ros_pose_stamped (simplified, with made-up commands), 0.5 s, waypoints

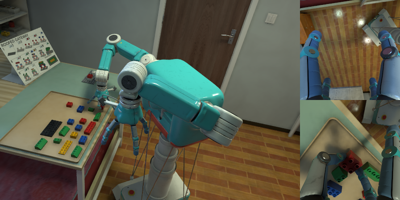R 306 -352 802, -1 0 -100, 62 79 -1, 25, tips 0 -18 122, 85 0 117, 0 20 122, -86 0 117. L 451 314 1179, 0 0 -100, 1 -100 0, 126, tips 0 73 123, 73 0 123, 0 -73 123, -73 0 123. Base. Camera 709 818 1702, -45 -70 -55, -88 46 14
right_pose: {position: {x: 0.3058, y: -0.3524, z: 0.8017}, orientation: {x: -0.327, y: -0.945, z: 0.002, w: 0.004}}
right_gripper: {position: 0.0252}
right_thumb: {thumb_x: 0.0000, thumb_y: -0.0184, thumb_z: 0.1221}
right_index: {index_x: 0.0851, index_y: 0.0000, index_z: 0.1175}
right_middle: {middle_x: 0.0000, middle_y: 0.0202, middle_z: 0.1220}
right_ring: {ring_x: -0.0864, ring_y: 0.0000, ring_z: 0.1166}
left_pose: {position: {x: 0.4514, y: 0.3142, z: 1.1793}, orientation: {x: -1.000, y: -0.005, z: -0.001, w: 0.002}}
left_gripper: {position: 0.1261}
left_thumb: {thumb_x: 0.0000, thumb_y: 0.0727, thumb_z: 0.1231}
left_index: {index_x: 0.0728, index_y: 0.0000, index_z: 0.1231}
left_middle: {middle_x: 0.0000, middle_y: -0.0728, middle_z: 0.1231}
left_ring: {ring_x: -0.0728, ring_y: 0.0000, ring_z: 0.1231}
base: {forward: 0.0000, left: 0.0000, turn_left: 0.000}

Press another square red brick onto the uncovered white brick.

right_pose: {position: {x: 0.2830, y: -0.4620, z: 0.8370}, orientation: {x: -0.327, y: -0.945, z: 0.002, w: 0.004}}
right_gripper: {position: 0.0108}
right_thumb: {thumb_x: 0.0000, thumb_y: 0.0041, thumb_z: 0.1088}
right_index: {index_x: 0.0809, index_y: 0.0000, index_z: 0.1200}
right_middle: {middle_x: 0.0000, middle_y: -0.0110, middle_z: 0.1019}
right_ring: {ring_x: -0.0856, ring_y: 0.0000, ring_z: 0.1174}
left_pose: {position: {x: 0.4512, y: 0.3142, z: 1.1794}, orientation: {x: -1.000, y: -0.005, z: -0.002, w: 0.002}}
base: {forward: -0.0003, left: 0.0000, turn_left: 0.000}
